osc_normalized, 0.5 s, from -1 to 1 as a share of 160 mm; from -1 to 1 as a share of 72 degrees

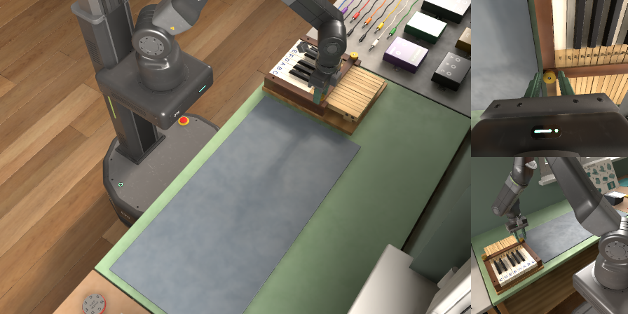R 524 198 92, -1 0 -100, -1 100 0, 34. Base. Camera 918 -766 1258, -33 45 -83, 81 59 -1

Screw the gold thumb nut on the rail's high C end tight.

[0.000, 0.000, 0.000, 0.002, -0.002, -0.076, 0.99, 0.000, 0.000, 0.000]
